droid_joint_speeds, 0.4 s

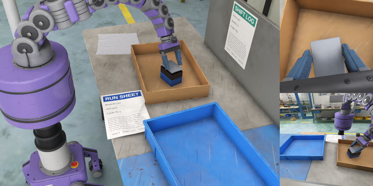R joints 12 25 -21 11 -22 22 -68, 683 30 111, 13 -48 -87, -96 -28 1, 69. Torso joints 200. Base. Camera 206 -1153 978, 19 74 -64, 97 -25 -1

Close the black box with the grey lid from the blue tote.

[0.00, 0.02, 0.00, -0.01, -0.04, 0.00, 0.02, 0.37, 0.000, 0.000, 0.000, 0.000]
